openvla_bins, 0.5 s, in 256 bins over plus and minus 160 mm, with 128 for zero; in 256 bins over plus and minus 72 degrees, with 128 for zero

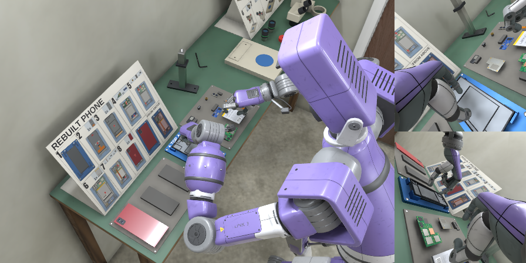R 122 -64 1435, -50 45 74, -85 -8 -52, 25, tips 16 19 107, 16 75 107, 6 43 74, -10 40 66. L -11 48 1366, -1 61 79, 56 66 -50, 21, tips 16 -22 125, 16 -72 126, 6 -44 71, -10 -40 63. Base. Camera 1159, 0 -61 -79

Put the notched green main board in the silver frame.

128 128 128 128 128 128 67 128 128 128 128 128 128 128 128 128 128 128 128 126 129 124 130 129 131 147 127 141 129 127 116 128 128 128 129 128 128 129 128 128 128
